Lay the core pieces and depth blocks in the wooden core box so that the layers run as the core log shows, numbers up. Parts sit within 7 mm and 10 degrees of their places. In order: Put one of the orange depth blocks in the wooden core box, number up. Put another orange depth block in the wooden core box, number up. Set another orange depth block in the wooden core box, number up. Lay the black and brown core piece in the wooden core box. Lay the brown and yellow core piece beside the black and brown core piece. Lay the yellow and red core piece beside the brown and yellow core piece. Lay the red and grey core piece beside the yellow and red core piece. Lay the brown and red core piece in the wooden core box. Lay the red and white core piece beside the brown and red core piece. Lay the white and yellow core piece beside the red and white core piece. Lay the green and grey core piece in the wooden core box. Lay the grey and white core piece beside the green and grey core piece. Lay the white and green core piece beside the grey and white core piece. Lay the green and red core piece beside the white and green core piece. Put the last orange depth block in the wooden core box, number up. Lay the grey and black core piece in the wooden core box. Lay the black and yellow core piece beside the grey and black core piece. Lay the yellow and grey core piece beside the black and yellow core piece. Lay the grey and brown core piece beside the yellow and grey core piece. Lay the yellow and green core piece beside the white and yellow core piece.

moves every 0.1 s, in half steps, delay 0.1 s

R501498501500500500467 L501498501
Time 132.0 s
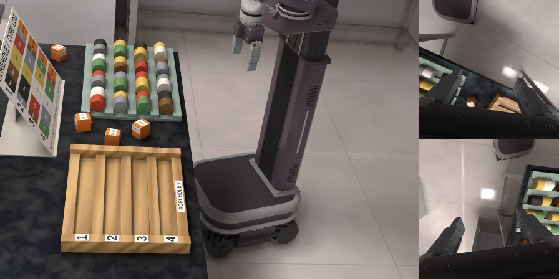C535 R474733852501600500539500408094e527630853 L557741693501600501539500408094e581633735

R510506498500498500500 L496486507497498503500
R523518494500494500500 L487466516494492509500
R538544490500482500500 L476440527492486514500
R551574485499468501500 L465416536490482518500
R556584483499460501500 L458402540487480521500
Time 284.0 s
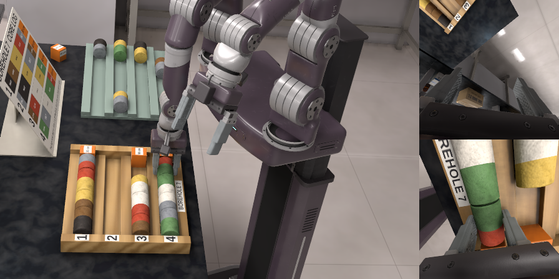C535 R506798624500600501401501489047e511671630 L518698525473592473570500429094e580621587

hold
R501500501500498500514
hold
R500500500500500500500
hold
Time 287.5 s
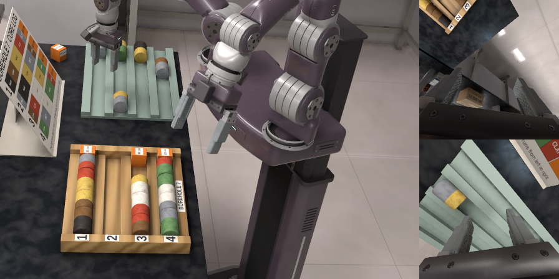C535 R449777727501600499411501545061e479659707 L517697526473592473570500429094e580621587

R485496527
hold
hold
hold
hold
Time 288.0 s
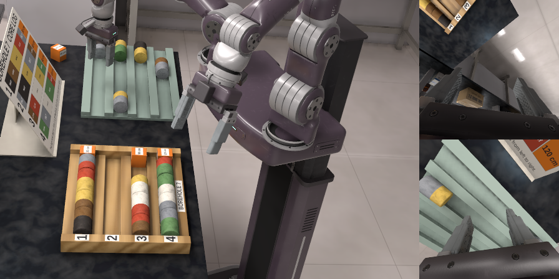C535 R446777732500600500412500548061e479662710 L517697525473592473570500429094e580621587

hold
R503496497
hold
hold
R503498497
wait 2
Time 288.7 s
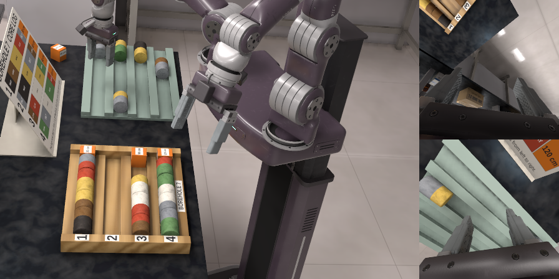C535 R446777732500600500412500548061e479662710 L517697526473592473570500429094e580621587

B502497500
B506487501
B511473501
B515461501
B519453502
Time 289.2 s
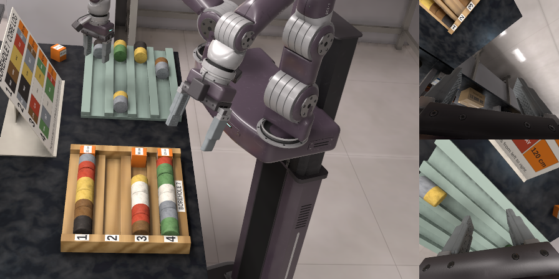C535 R440776736500600500412499547061e474662714 L513698530472592473570501429094e575621591

B520451502
B518455502
B514465501
B508479501
hold
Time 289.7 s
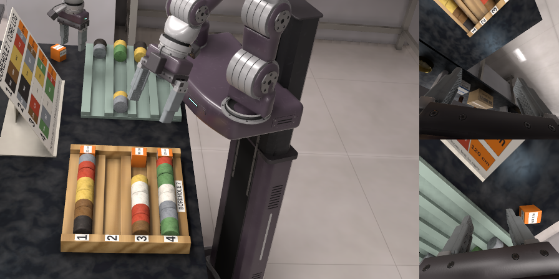C535 R419778754501600499412501547061e454662730 L492697548473592472571499429094e556621609

hold
hold
hold
hold
hold
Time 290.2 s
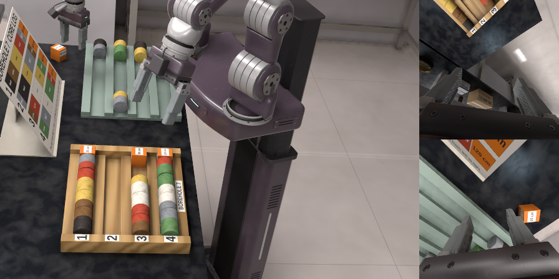C535 R420777753500600500412500547061e453662732 L494697547473592473571500430094e555621610

hold
hold
hold
hold
R490498516
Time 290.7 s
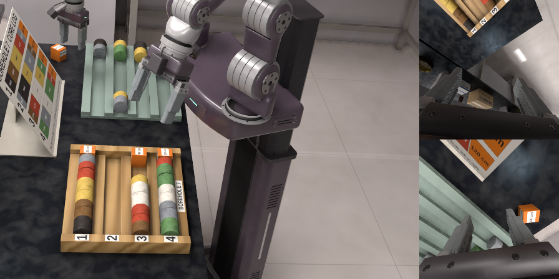C535 R420777753500600500412500547061e453662732 L493697548473592473571500429094e555621610

R476498536500502500500
R458498563500506500500
R446502581501510501500
R443520584501508501500
R450538574501506501500
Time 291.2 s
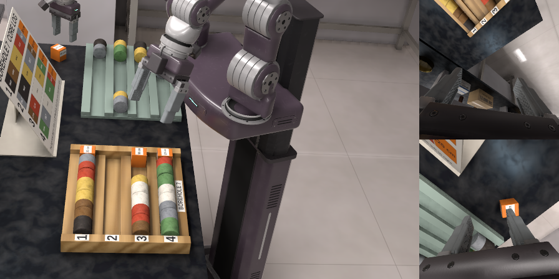C535 R409778768501600500414501551061e451671737 L493697548473592473571500429094e555621610

R469544546
R487540518
R499522504
hold
R503498500501502501500
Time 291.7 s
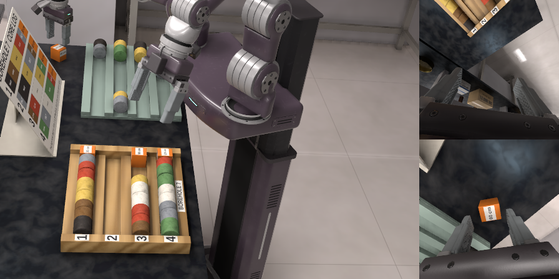C535 R403787777501600500415501553061e449691742 L493697548473592473571500429094e555621610

hold
hold
R501496499
hold
R501506499
